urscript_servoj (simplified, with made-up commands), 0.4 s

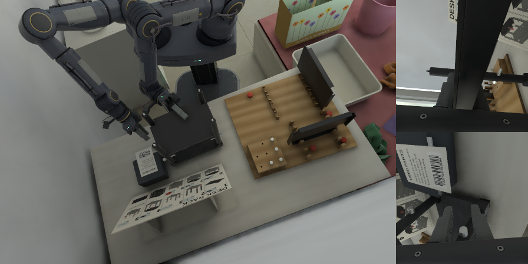R joints 27 48 20 109 -32 7 -106, 507 -159 112, 34 42 -84, -78 -36 -50, 26. L joints -56 85 -13 91 -80 94 -109, 466 32 201, 67 74 2, 1 1 -100, 18. Torso joints 581. Base. Camera 852 252 1092, -34 -17 -93, -5 98 -17
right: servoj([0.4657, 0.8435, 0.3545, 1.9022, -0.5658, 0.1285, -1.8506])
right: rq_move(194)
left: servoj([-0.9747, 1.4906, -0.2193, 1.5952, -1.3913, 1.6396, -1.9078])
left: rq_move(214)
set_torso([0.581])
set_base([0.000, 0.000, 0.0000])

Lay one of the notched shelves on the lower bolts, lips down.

left: servoj([-0.9548, 1.7096, -0.2443, 1.4414, -1.3740, 1.6816, -1.8073])
left: rq_move(254)
